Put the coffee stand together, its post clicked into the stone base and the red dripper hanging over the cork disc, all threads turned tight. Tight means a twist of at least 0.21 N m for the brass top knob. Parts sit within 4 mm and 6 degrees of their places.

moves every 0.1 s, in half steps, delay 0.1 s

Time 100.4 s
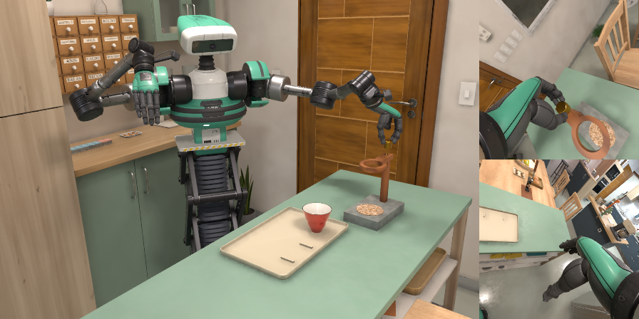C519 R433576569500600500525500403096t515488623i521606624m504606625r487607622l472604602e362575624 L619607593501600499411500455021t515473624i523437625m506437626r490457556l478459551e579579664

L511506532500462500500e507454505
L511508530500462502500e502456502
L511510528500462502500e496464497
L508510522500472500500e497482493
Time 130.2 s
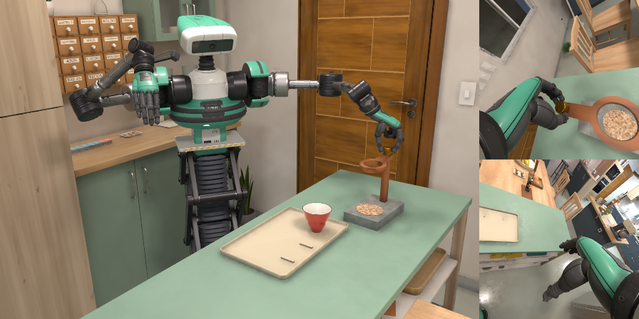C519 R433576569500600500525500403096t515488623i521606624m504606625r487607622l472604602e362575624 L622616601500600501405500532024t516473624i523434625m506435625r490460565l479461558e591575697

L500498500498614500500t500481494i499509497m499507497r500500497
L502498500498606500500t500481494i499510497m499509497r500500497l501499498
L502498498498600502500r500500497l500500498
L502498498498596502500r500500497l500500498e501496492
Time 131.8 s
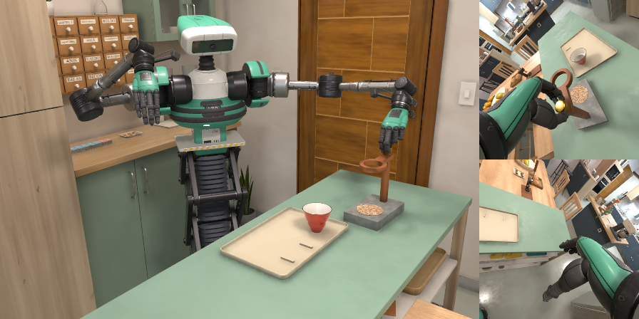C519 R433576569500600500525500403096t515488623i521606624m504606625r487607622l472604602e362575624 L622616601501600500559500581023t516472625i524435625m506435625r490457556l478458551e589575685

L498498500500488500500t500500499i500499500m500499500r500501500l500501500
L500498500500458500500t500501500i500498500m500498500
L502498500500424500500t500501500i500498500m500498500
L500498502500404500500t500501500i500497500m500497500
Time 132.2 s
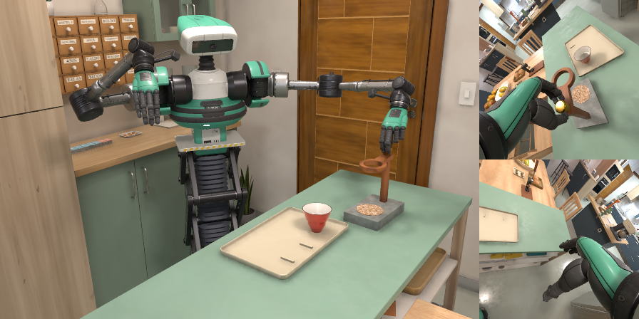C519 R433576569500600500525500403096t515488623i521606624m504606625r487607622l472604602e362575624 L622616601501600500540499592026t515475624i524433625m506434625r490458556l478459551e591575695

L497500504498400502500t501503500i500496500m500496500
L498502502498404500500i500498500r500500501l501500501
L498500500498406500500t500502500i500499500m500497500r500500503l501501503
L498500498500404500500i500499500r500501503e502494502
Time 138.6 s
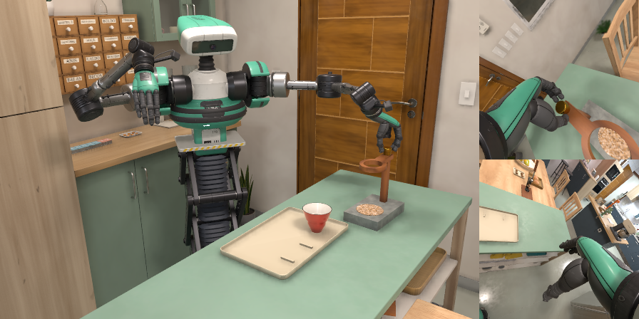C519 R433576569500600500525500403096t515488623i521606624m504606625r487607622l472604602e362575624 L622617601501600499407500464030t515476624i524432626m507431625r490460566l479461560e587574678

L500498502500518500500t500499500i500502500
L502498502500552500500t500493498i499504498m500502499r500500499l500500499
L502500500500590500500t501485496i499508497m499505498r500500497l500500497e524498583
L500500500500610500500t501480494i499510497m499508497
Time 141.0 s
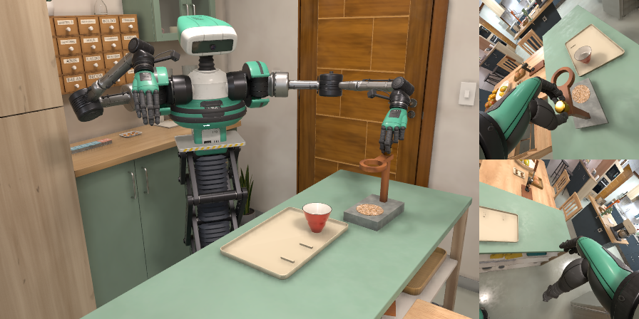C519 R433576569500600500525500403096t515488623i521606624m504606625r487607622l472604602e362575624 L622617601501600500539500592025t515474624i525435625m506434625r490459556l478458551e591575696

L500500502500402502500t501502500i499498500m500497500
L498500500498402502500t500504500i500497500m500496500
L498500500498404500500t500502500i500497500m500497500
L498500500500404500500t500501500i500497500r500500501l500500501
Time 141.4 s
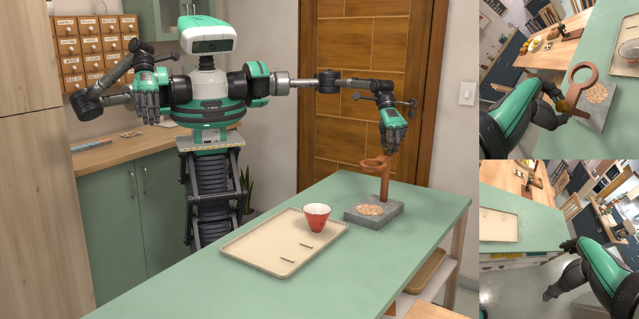C519 R433576569500600500525500403096t515488623i521606624m504606625r487607622l472604602e362575624 L622616601500600500469500595031t516477624i524431625m506431625r490459556l478458551e592574706

L500500500500402500500t500501500m500499500r500501502l501502503
L500500498500400500500r500501505l501503503e500496453
L500500498500398500500t499501500l500501503
L500498500502398500500l501502503
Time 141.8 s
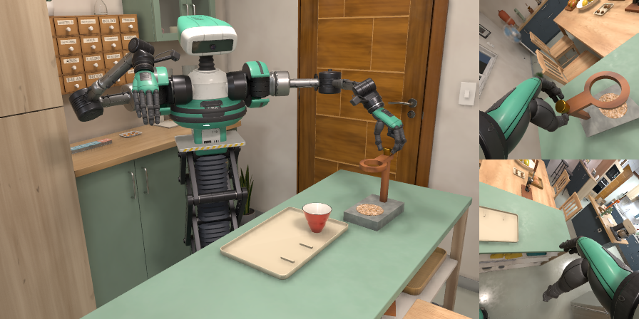C519 R433576569500600500525500403096t515488623i521606624m504606625r487607622l472604602e362575624 L622616601500600499414501552034t516478624i524429625m506429625r490460560l479461554e592574699

L500500502502400500500m500499500r500500502l500499504e487496412
L500500500502400500500r500500502l500500503
L500500502502404500500r500500502l500500503
L498502502504436501500r500500502
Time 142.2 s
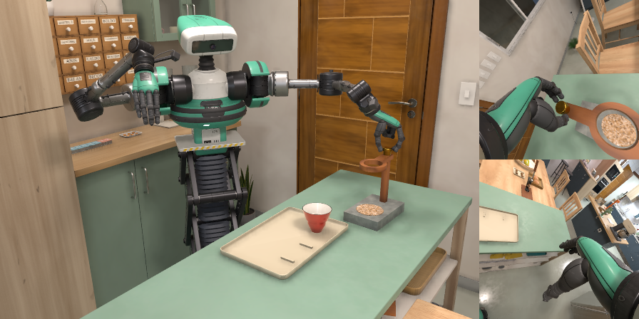C519 R433576569500600500525500403096t515488623i521606624m504606625r487607622l472604602e362574624 L622616601501600498402500482035t515478624i524429625m506428625r490460563l478461558e588573681

L498502502504474501500r500500502
Lr500500502
hold
hold
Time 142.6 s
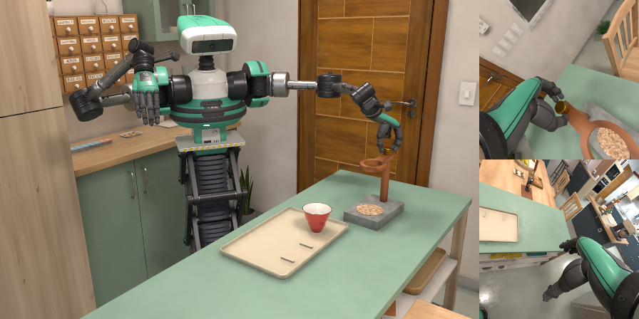C519 R433576569500600500525500403096t515488623i521606624m504606625r487607622l472604602e362574624 L622616601501600499407501463035t515478624i524429625m506428625r490460565l479461560e586574678

hold
L498500500500502500500t500496500i500505500m500504500
L500500500500506500500
L500500500500508500500t500496500i500505500m500504500
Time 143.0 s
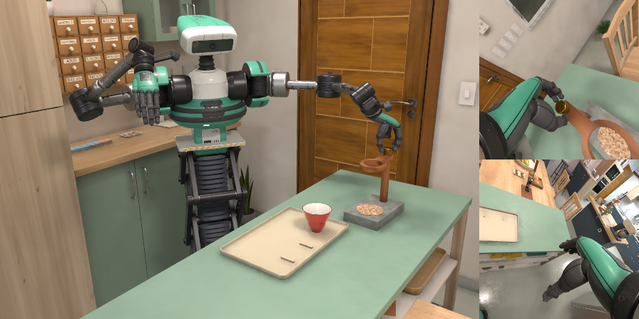C519 R433576569500600500525500403096t515488623i521606624m504606625r487607622l472604602e362574624 L622617601501600499407501464031t515476624i524431625m506430625r490460566l479461560e587574678

L500498502500518500500t500499500i500505500m500504500
L502498502500554500500t500501500m500504500e518496550
L502500500500590500500i500501500m500501501
L500500502500610500500t500492499i499503499m500501500r500500499l500500499
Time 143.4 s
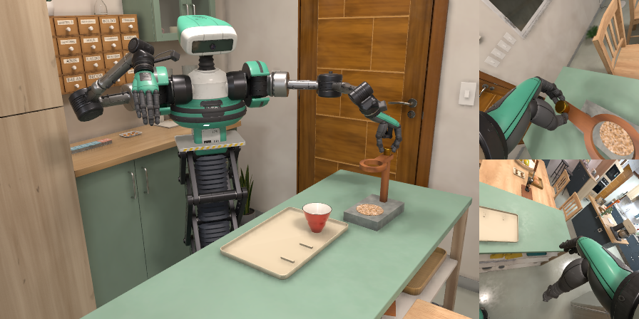C519 R433576569500600500525500403096t515488623i521606624m504606625r487607622l472604602e362574624 L622616601501600500400501491026t515476624i524436626m506435625r490460566l479461560e590573688

L498500502500616500500t501483496i499506498m500504498r500500497l501500497
L498500502500616502500t501479494i498510496m500507496
L500498500500614502500t501482495r500500497l501499497
L500498500498606500500t501482495i498513496m500509497r500500497l501499497
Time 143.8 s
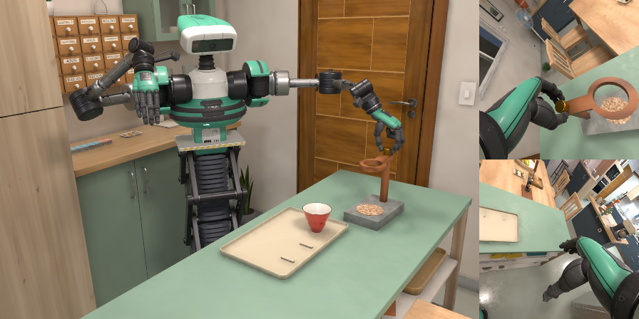C519 R433576569500600500525500403096t515488623i521606624m504606625r487607622l472604602e362574624 L622617602500600501426500568022t516472624i524435625m506435624r490460563l479461557e592574704

L500498500496600499500
L500496500498596502500r500500497l500500498
L500496500498596502500r500499497l500500498
L498498500498598500500e499500447
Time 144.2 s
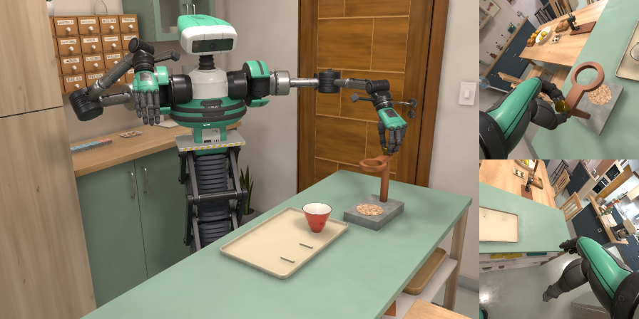C519 R433576569500600500525500403096t515488623i521606624m504606625r487607622l472604602e362574624 L622617601501600500490500599022t516472624i524435625m507435625r490460560l479460554e592574703

L498498500500600500500
L498496500500596500500m499508497r500499498l500499499
L498496500498562502500
L498496502498524500500
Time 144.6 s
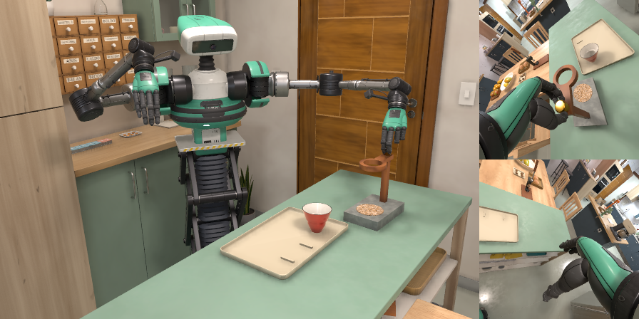C519 R433576569500600500525500403096t515488623i521606624m504606625r487607622l472604602e362575624 L622617601500600500555500583022t516473624i524435625m506436625r490459557l479460552e589575686

Lt500481494r499499499l500499499
Lt500487497i499509498m500504499
Lt500490498i499507499m500503499
L498498500500496500500t501497499i500502499m500501499r501500500
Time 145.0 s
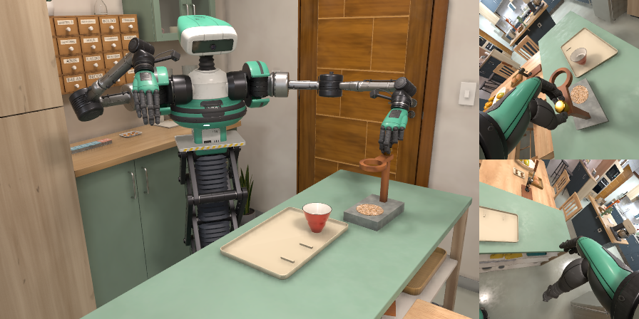C519 R433576569500600500525500403096t515488623i521606624m504606625r487607622l472604602e362574624 L622617601501600499559500581022t515473624i524435626m506435625r490458556l478459551e589575686

L498498500500486500500t501500500i500500499m500500499l500501501
L500498502502454500500t501501500i500499500m500499500
L502498502500422500500t501501500i500498500m500498500
L502498502500404500500t501502500i500497500m500497500
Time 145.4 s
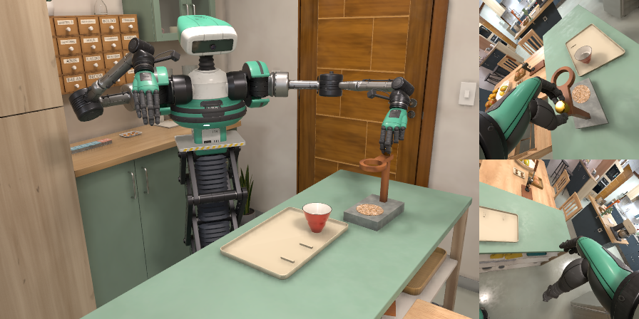C519 R433576569500600500525500403096t515488623i521606624m504606625r487607622l472604602e362575624 L622617601501600500539499592026t515475624i524434626m506434625r491458556l478459552e591575696

L500500502498400502500t500504500i500495500m500495500r500501502l501500501
L498500500498402500500t500503500i499495500r499501502
L498500498498404500500i500497500r499501506l501501505
L500498498498404500500i500499500r499501504
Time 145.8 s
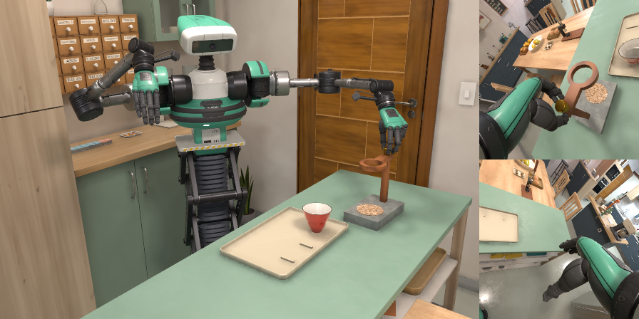C519 R433576569500600500525500403096t515488623i521606624m504606625r487607622l472604602e362575624 L622617601500600500469500595034t515478624i524429626m506429625r490459558l479460553e592574706

L500500500500402500500e502496478
L500500500500400500500r500500502l500500502
L502498500500400500500r500500502l500500502
L500500500502400500500r500500502e492492426
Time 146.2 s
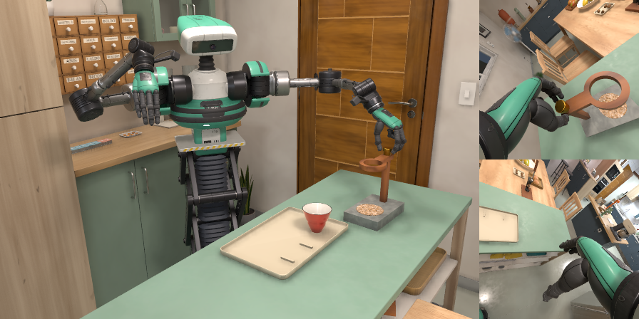C519 R433576569500600500525500403096t515488623i521606624m504606625r487607622l472604602e362575624 L622616601500600499414501551035t515478624i524428625m506429625r490460563l479461558e592574699

L500500500502400500500r500500502
L500498500502400500500r500500502l500500501
L500500500502404500500m501499500r500500502
L498500502504436501500
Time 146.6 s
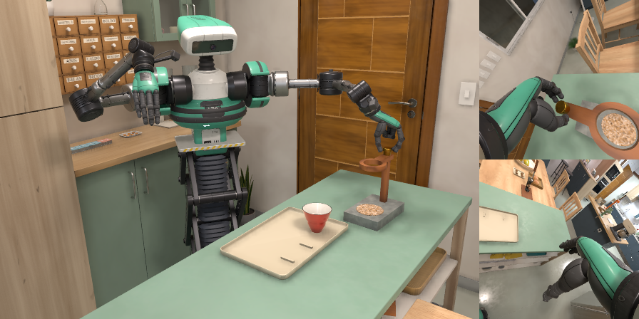C519 R433576569500600500525500403096t515488623i521606624m504606625r487607622l472604602e362575624 L622616601500600498402500482035t515478624i524428625m506429625r490460565l478461559e588573681

L498500502504474501500
L500500502502494500500
hold
Lt500498500i500503500m500502500
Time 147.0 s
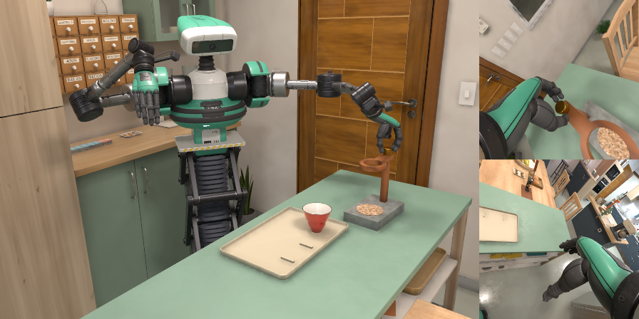C519 R433576569500600500525500403096t515488623i521606624m504606625r487607622l472604602e362575624 L622617601501600499407500462035t515478624i524428625m507428625r490460566l478461559e586573677

L498500500500502500500t500495500i500505500m500505500
L498500500500506500500i500505500
L500500500500508500500t500495500i500506500m500505500
L502498502500510500500t499500500i500506500m500505500
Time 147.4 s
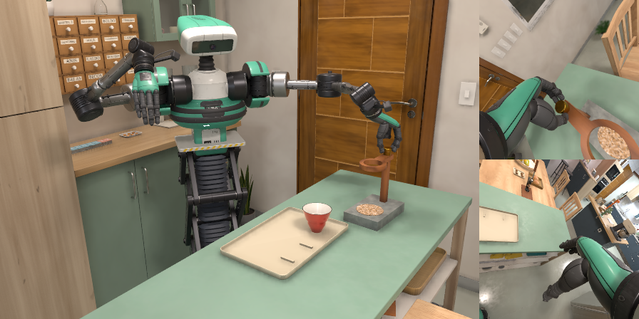C519 R433576569500600500525500403096t515488623i521606624m504606625r487607622l472604602e362575624 L622617601501600499406500465027t515475624i524433626m507433625r490460566l478461559e587573678

L502498502500510500500i500503500m500505500
L500500500500516500500t500495499i499502499m500501499
L500500500500550500500t501485496i499505498m499502498r500500498l501500498
L500500500500588500500t502478494i498509497m499506497r500500497
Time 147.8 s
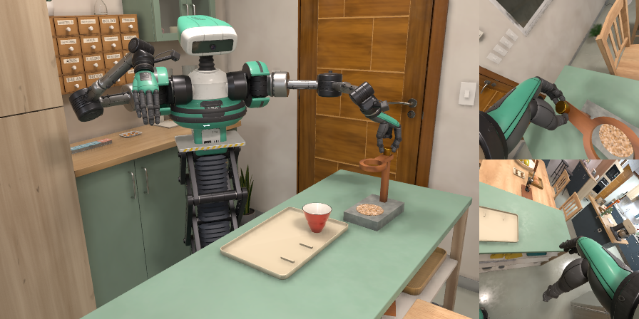C519 R433576569500600500525500403096t515488623i521606624m504606625r487607622l472604602e362575624 L622617601501600499403500477025t515475625i524435626m507435625r490460566l478461559e589573684

L500500502500608500500t502477493i499511497m499508497l501500497
L500500502500614500500m500508497r500500497
L500500500500614500500i499512496r500500497l501500498
L500500500500610500500t501480494i498512496l500500498
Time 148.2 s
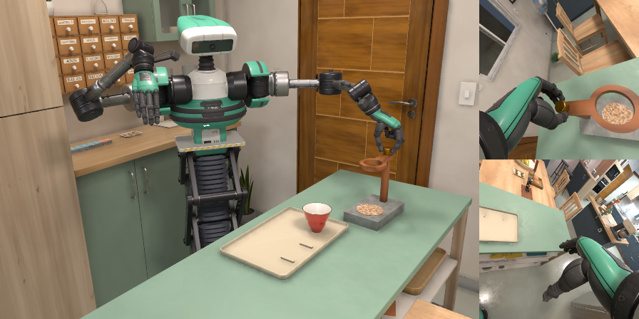C519 R433576569500600500525500403096t515488623i521606624m504606625r487607622l472604602e362575624 L622617601500600500414500552022t516472624i524435626m506436624r490460562l479461556e592574701

L500498500498604500500r500500497l500500498
L500498500498600502500
L500498500498598502500r500499497l500499498e501496492
L500498500498596502500
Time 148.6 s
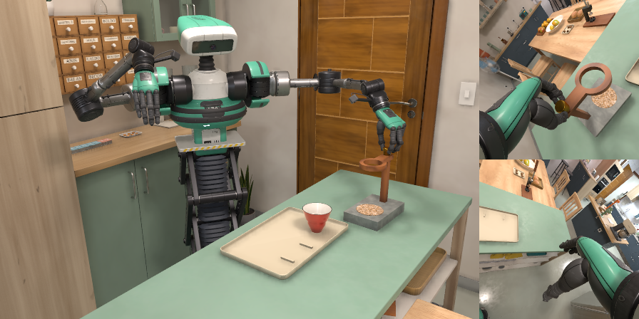C519 R433576569500600500525500403096t515488623i521606624m504606625r487607622l472604602e362575624 L622617601501600500473500596022t516472624i524435625m506436624r490460559l479460554e592574705

L500498500498592500500
L498498500500578500500r500499498l500499498
L498498500500562502500
L498498500500554502500
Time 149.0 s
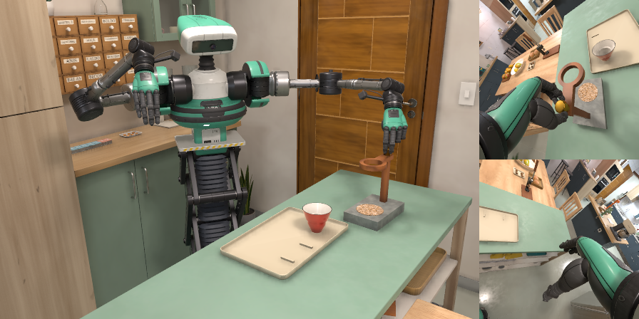C519 R433576569500600500525500403096t515488623i521606624m504606625r487607622l472604602e362574624 L622617601501600500533500594022t516472624i524435625m506436624r490459557l478459552e591575694

L498498502500550500500r499499499
L498498502500532500500
L498496500500512500500
hold
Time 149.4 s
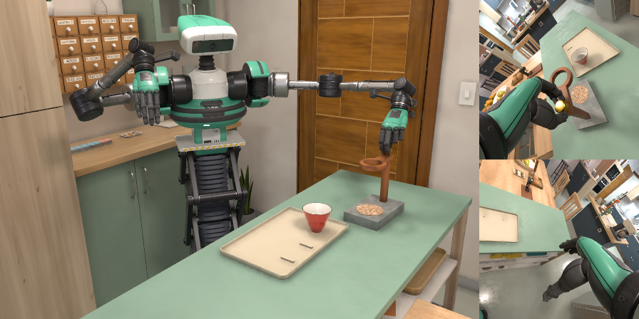C519 R433576569500600500525500403096t515488623i521606624m504606625r487607622l472604602e362574624 L622617601500600499559501581022t515472624i524435625m506435625r490458556l478459551e589575685

hold
L498498502500496500500t500489498i499506499m500504499
L498498502500492500500t500501500i500501500m500501500
L500498500500490500500i500499500m500499500e504492513
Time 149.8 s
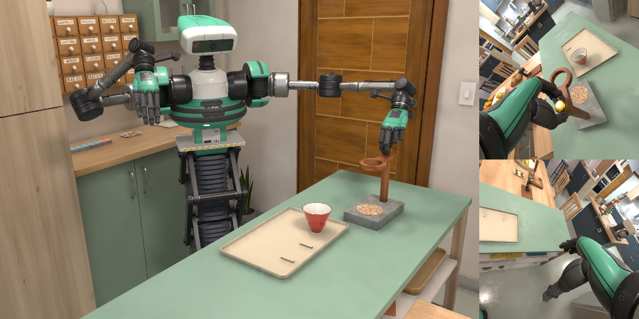C519 R433576569500600500525500403096t515488623i521606624m504606625r487607622l472604602e362574624 L622617601500600499557501582023t515473624i524435626m506435625r490458556l478459551e589575687

L500498500500484500500t501501500i500498500m500498500
L502498502500450500500t501501500i500497500m500498500
L502500502500414500500t501502500i500497500m500497500
L500500502500400500500t500504500i500495500m500496500r500500503l500500502
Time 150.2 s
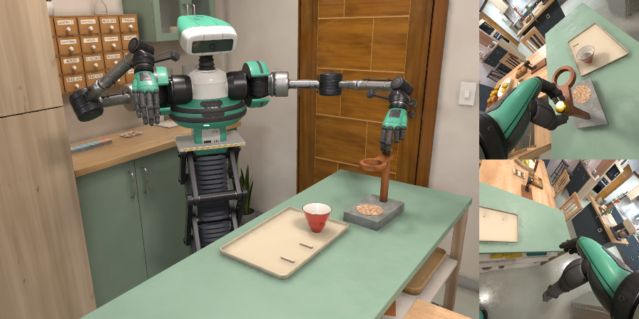C519 R433576569500600500525500403096t515488623i521606624m504606625r487607622l472604602e362575624 L622617601500600500534500594028t515475625i524433626m506433625r490458556l478459551e591574697

L498498502498402500500t500503500m500496500r500501504l500501503
L498498500498404500500r500502508l501503504
L498500498498404500500l501502505
L500500498500402500500l500500503
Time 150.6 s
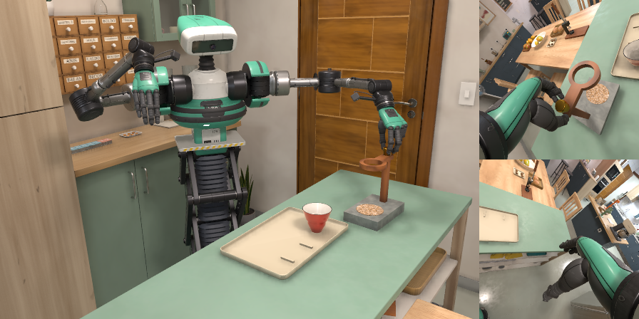C519 R433576569500600500525500403096t515488623i521606624m504606625r487607622l472604602e362575624 L622616602500600500464500593035t515478625i524428626m506429625r490460562l478461555e592574706

L502500498500396500500r500500502l500499503
L502500500500390500500r500500502l500500502e500492443
L500500500502386500500
L500498500502384498500
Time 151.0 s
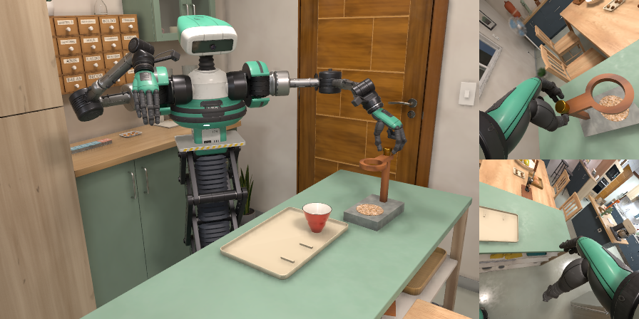C519 R433576569500600500525500403096t515488623i521606624m504606625r487607622l472604602e362575624 L622617602500600498409500542035t515478625i524428626m506429625r490460566l478461559e591573696

L500500500502384500500l501500501
L500500500502394500500
L498500502504436501500
L498500502504476501500
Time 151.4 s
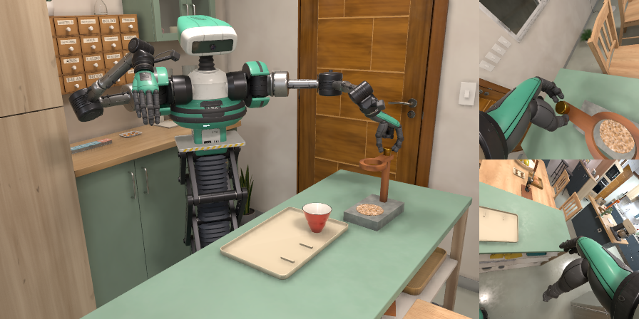C519 R433576569500600500525500403096t515488623i521606624m504606625r487607622l472604602e362575624 L622617601500600498406500467035t515478625i524428626m506429625r490460566l479461560e587573678

hold
hold
L498500502
Lt500499500i499502500
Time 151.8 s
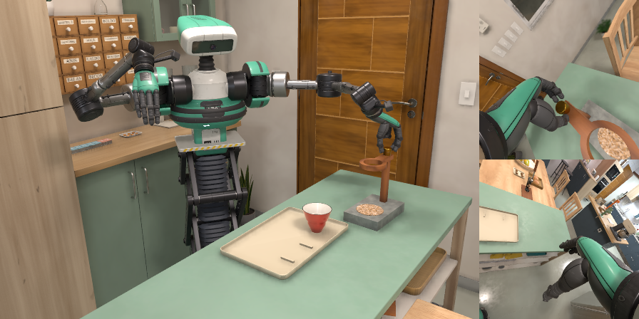C519 R433576569500600500525500403096t515488623i521606624m504606625r487607622l472604602e362575624 L622616602500600499407500462035t515478625i524428626m506429625r490460566l479461560e586573677

L500500500500502500500t500494500i499506500m500504500
L500500500500504500500i500506500
L500500500500508500500t500495500i500506500m500504500
L500500500500510500500t499500500i500506500m500504501
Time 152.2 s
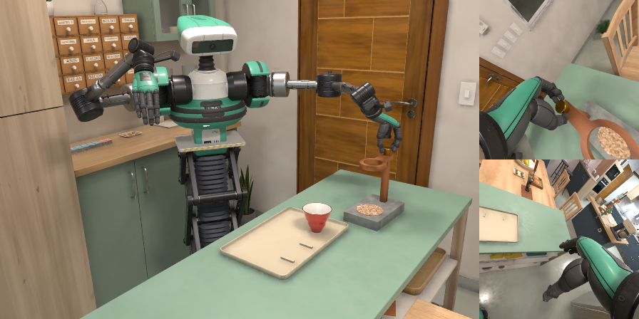C519 R433576569500600500525500403096t515488623i521606624m504606625r487607622l472604602e362575624 L622617601500600499407500464027t515474625i524433626m506432625r490460566l479461560e587573678

L502500502500510500500i500502499m500504500
L502500502500510500500i500501499m500505500
L500500500500526500500m500506499
L498498500500548500500t500497500i500501500m500501500
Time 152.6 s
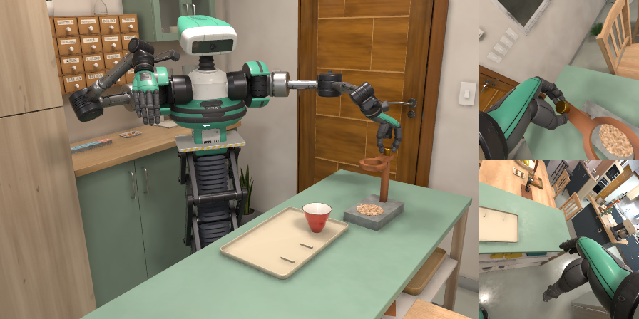C519 R433576569500600500525500403096t515488623i521606624m504606625r487607622l472604602e362575624 L622617601500600499404500473025t515476625i524435625m506436626r490460566l479461560e588573681

L500498500500562500500t501488497i499505499m500503498r500500499l500500499e516496560
L500500500500568500500t502481495i499509498m500506497r500500497l500500497
L498500500498568500500t501480494i498511497m500508496l501500497
L500500498498566500500t501480494m500509496r500500497
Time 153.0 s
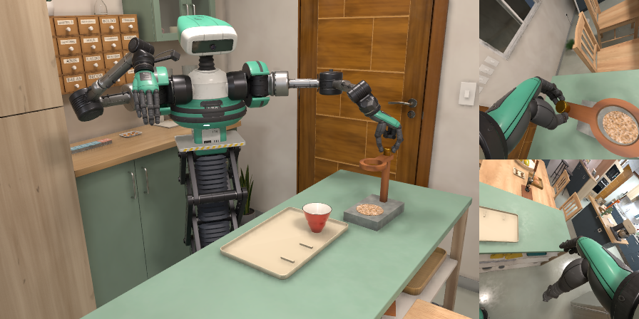C519 R433576569500600500525500403096t515488623i521606624m504606625r487607622l472604602e362575624 L622617602500600500402500518022t516473624i524435626m506437625r490460564l479461558e591573694

L500498498500566500500t501480494i498512496r500500497l501499498
L498498500500568500500l500500498
L498498500500568500500r500500497l500500498
L498498500500568500500t502479493r500500497l500500498
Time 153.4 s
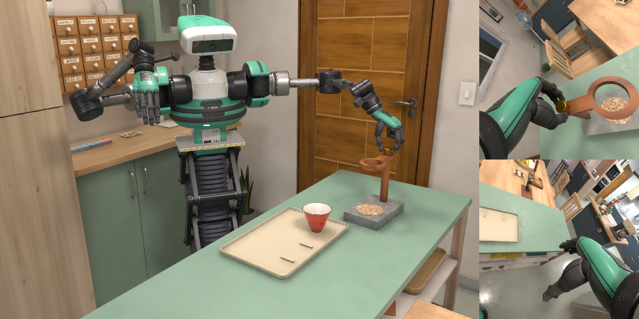C519 R433576569500600500525500403096t515488623i521606624m504606625r487607622l472604602e362575624 L622617601501600500422501562022t515473624i524436625m506437625r490460561l479460555e592573703

L498498500498566500500
L498498500498566500500r500499497l500499498
L498498500500568500500
L498498500500568500500
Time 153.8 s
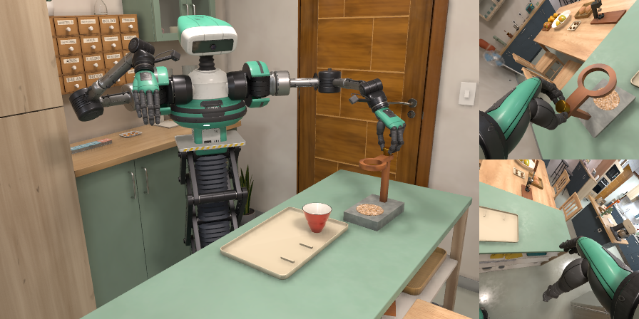C519 R433576569500600500525500403096t515488623i521606624m504606625r487607622l472604602e362575624 L622617601501600500460501592021t516473624i524435625m506437625r490460558l478460553e592574706

L496498499500568500500t500480494r500499499l500499499
L496498501500568500500
L496498501500568500500e501494460
L496498501500568500500i498513496r500499499
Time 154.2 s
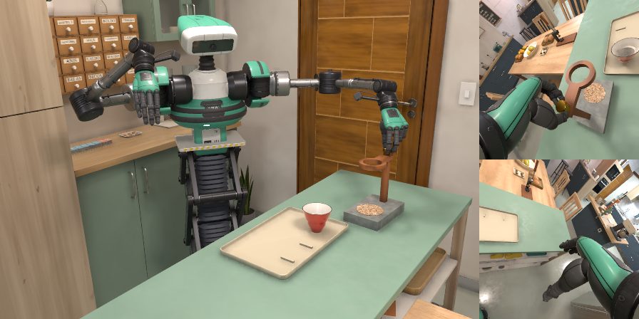C519 R433576569500600500525500403096t515488623i521606624m504606625r487607622l472604602e362575624 L622617601501600499508501600021t517473624i524435625m506438625r490459557l478459552e592574700

L496496501500558500500
L498498502500486500500
Lt495479493m500507497r500499499
hold
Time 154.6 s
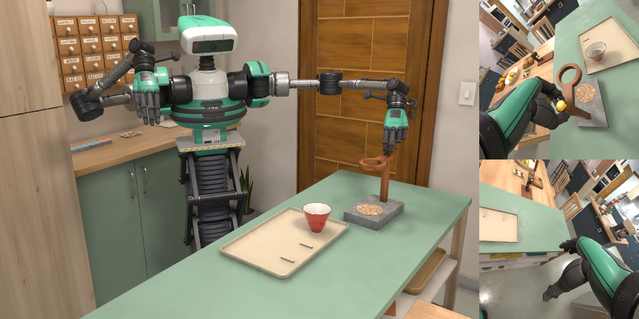C519 R433576569500600500525500403096t515488623i521606624m504606625r487607622l472604602e362575624 L622617601500600499521501598021t517473624i524436625m506438625r490458556l478458551e592574699

hold
hold
Lt499476492i498514496m500510496
L500498502500502500500t500470489i498517494m500513494
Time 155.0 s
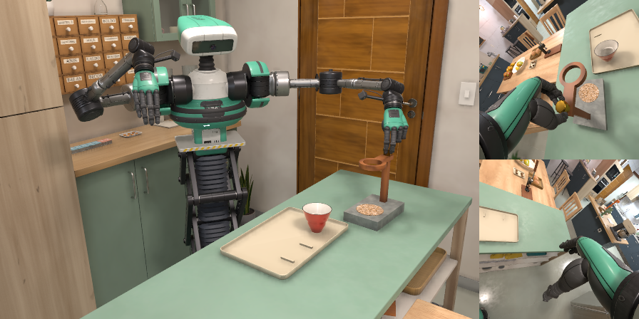C519 R433576569500600500525500403096t515488623i521606624m504606625r487607622l472604602e362575624 L622617601501600499520501598021t515473624i523435625m506438625r490457556l478458551e592574699

L500498502500508500500t500469488
L498498502500516500500
L498498502500520500500
L498498502500520500500
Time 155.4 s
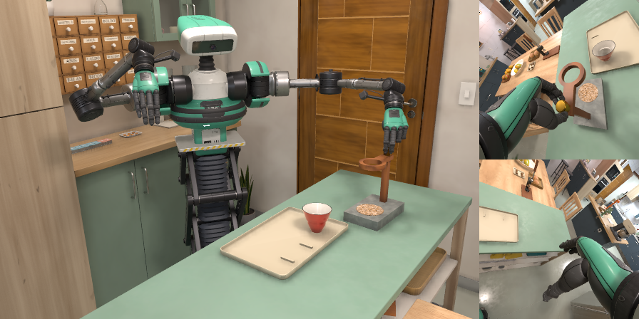C519 R433576569500600500525500403096t515488623i521606624m504606625r487607622l472604602e362575624 L622617601500600499527501596021t517472624i524435626m507438625r490457556l478458551e591574697

L498498502500516500500
L498498502500510498500
L496498501502508498500
L496498501502508500500
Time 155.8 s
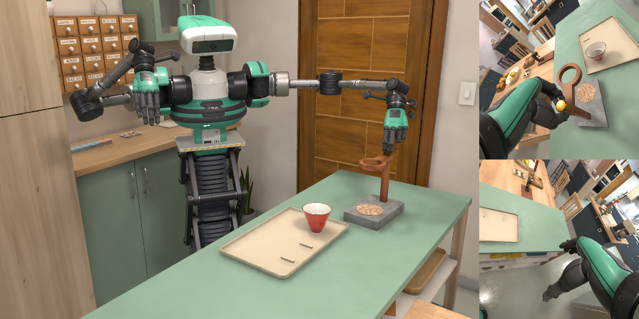C519 R433576569500600500525500403096t515488623i521606624m504606625r487607622l472604602e362575624 L622617601501600499535501594021t518472624i524435626m506438625r490457556l478458551e591574695

L498498502500508500500t496470488i497519493
L498498502500508500500
L497498504500508500500
L497498504500508500500
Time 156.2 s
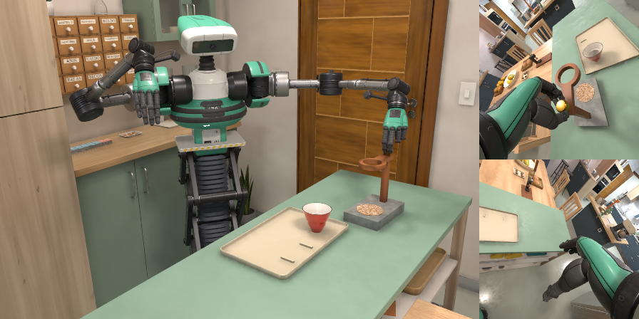C519 R433576569500600500525500403096t515488623i521606624m504606625r487607622l472604602e362575624 L622617601501600499539501592021t518472624i524435626m506438625r490457556l478458551e591574693

L496498501500510500500t495470488
L496498501500510500500
L497498504500508500500
L498498502500500500500
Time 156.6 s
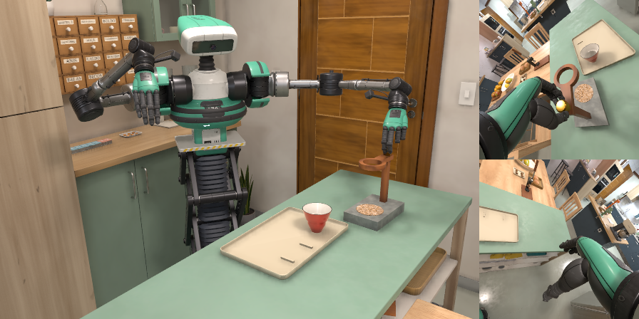C519 R433576569500600500525500403096t515488623i521606624m504606625r487607622l472604602e362575624 L622617601501600499544501590021t518472624i524435626m506438625r490457556l478458551e591574692

Lt494470488m499512495
hold
hold
hold
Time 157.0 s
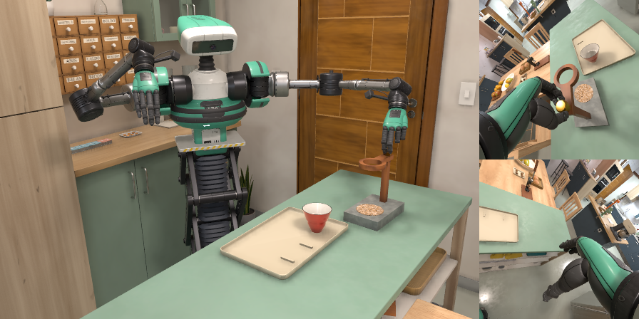C519 R433576569500600500525500403096t515488623i521606624m504606625r487607622l472604602e362575624 L622617601501600499543501590021t517473624i523435626m505438625r490457556l478458551e591574692

Lt495474491i498516495m500510496
L498496500t497489497i499507498m500504498
Lt500501500i500499500m500499500
L498494500t500501500i500499500
Lt499501500i500498500m500498500
L498496502t500501500i500498500m500498500
L498496500t500503500i500496500m500495500r500500501
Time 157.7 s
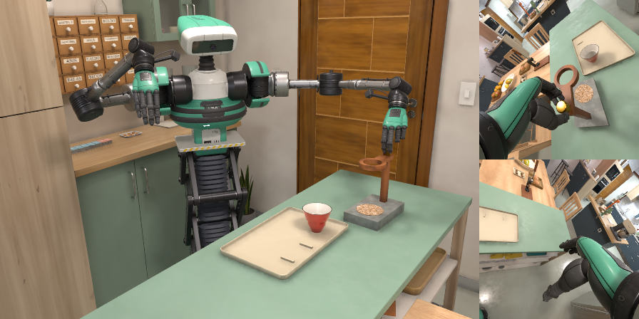C519 R433576569500600500525500403096t515488623i521606624m504606625r487607622l472604602e362575624 L622616601501600499543501590026t517475625i523433626m505436625r490457556l478458551e591574692

L496494499t499509499i500491500m500488500r500503503l500501504
L492482497t498513499i500487499m501484500r500502506l500501503
L483468491500498500500t498516500i500484500m501482500r500501504l501503504
L457464476500486500500t499517500i500483500m501482500r500500506l501501504
